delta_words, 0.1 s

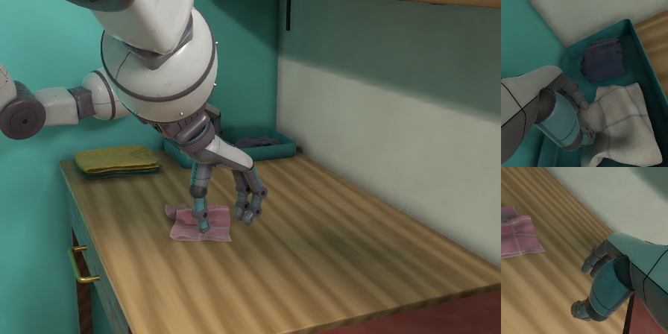R -42 424 1034, 0 100 -1, 79 1 62, 62, tips 21 17 153, 30 99 155, 6 99 155. L -133 516 1832, -2 100 -1, -71 -3 -70, 37, tips 21 -29 153, 30 -87 155, 6 -87 155. Base. Camera 543, 0 30 95, 100 -1 0

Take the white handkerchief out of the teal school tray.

R right 0 open 1t500499500i500500500m500500500 L down 4 tipaway 0 open 1t500501500i500500500m500499500 B500500500
